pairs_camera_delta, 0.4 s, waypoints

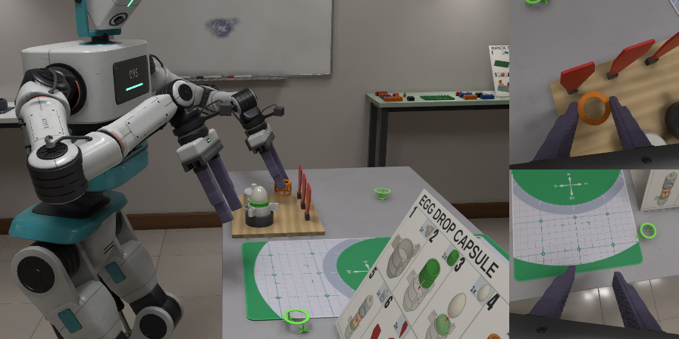R -50 85 1178, 43 89 17, -23 29 -93, 60. L 81 35 1647, 43 88 20, -17 29 -94, 50. Base. Camera 589, -1 -96 -29

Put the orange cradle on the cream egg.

R: position x=+0 y=+0 z=+0 | L: position x=-51 y=-46 z=-128 rotation rx=+0.0 ry=+11.1 rz=+3.6 grip=-10 | base forward=+0 left=+0 turn_left=+0.0
